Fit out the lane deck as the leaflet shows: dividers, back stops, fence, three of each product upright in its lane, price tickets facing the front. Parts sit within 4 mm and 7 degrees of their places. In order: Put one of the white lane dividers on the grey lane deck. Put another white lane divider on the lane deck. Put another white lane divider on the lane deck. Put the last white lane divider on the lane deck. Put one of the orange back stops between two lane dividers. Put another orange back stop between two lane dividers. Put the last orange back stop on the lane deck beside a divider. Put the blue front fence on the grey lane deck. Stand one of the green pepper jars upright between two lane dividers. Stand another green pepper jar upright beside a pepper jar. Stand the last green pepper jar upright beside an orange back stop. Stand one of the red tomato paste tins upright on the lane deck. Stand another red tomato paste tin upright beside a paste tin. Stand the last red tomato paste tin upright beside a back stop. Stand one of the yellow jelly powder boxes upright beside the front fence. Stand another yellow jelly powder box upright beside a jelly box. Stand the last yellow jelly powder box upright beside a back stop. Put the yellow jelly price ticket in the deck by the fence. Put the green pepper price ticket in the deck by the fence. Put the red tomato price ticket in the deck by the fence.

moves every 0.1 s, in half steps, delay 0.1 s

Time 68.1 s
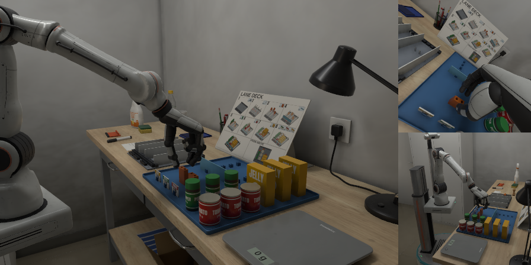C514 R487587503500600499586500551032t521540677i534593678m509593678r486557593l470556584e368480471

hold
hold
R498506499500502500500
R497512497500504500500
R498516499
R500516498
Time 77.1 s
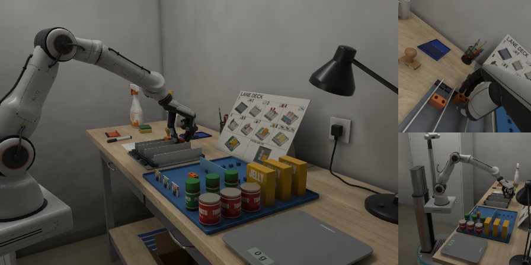C514 R480591599501600501586498550030t521541677i534592678m510592678r485559584l469557576e390492504

R504460466r500500505l501500504
R509466434r500500503l501500502
R512476411m499500500r500500503l501500503
R513484400
R514492396498500500500r500499502
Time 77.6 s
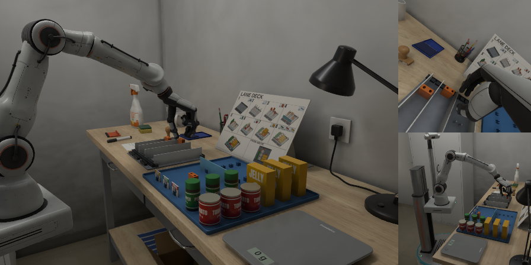C514 R482583584502600501586498550032t521539677i534593678m509593678r486558592l470556583e385487495

R514494396l500500501
R514496394
R514496394499500502500
R514496394
R514498396
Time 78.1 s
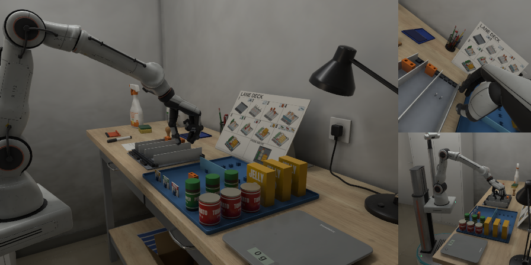C514 R486582555501600501586498550032t521539677i534593678m509593678r486557593l469555584e378482482

R515498398
R515498398
R512500396
R514502394
R515502398
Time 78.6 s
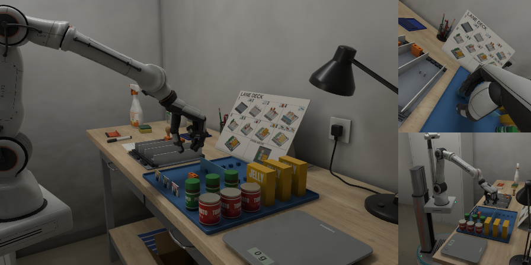C514 R490582526501600501586499550032t521539677i534593678m509593678r486557593l469555584e373481475

R515502398496500501500
R512504396
R513506400
R514508410
R511512425
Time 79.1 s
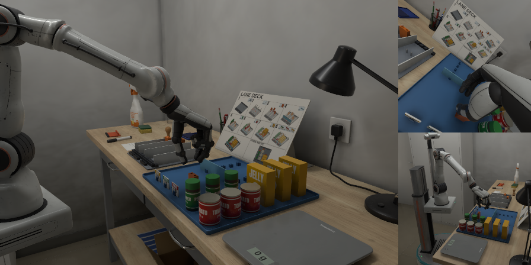C514 R494583498501600500586499550032t521539677i534593678m509593678r486557593l469555584e372480471

R507514445
R503516462
R502510481
hold
hold
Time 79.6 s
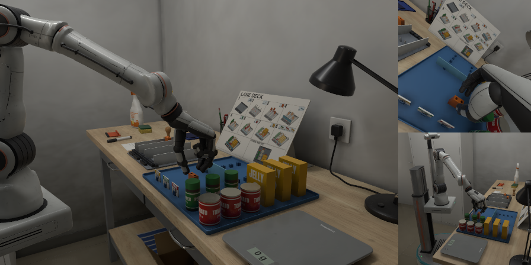C514 R496587487500600500586500550032t521539677i534593678m509593678r486557593l469555584e375481470

hold
hold
hold
R497500503
hold
hold
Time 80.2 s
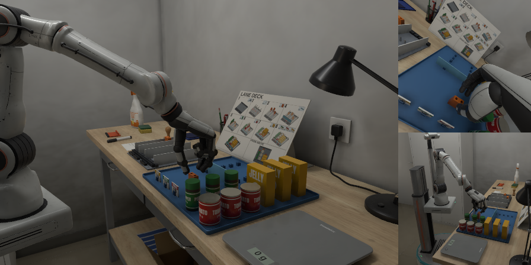C514 R496587487501600499586500550032t521539677i534593678m509593678r486557593l469555584e375481470

hold
R498504500
R498510500
R498514500
R498516499
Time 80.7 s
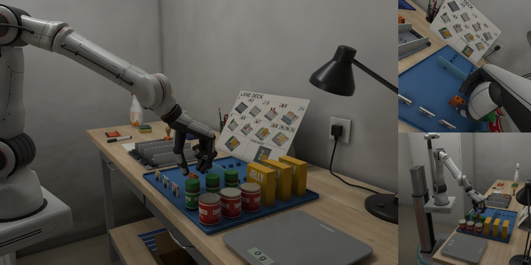C514 R496588488501600499586500550032t521539677i534593678m509593678r486557593l469555584e376481470

R498516499
R500516500
R500514500
R498512500
R498506500500502500500
